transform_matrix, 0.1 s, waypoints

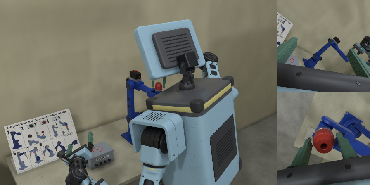R 396 -326 488, 0 0 -100, 91 41 0, 54. L 406 301 418, 66 -72 19, -68 -47 56, 110. Base. Camera -490 1024 1133, 56 -73 -39, -80 -61 -1
right matrix: -0.412 0.911 0.004 0.396 0.911 0.412 -0.003 -0.326 -0.004 0.002 -1.000 0.488; gripper: 0.054
left matrix: 0.317 -0.678 0.663 0.406 0.504 -0.472 -0.724 0.301 0.804 0.563 0.192 0.418; gripper: 0.110
base: 0.000 0.000 0.000

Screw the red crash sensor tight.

right matrix: -0.884 0.467 -0.003 0.397 0.467 0.884 -0.003 -0.326 0.001 -0.005 -1.000 0.487
left matrix: 0.319 -0.677 0.663 0.406 0.502 -0.473 -0.724 0.301 0.804 0.564 0.188 0.417
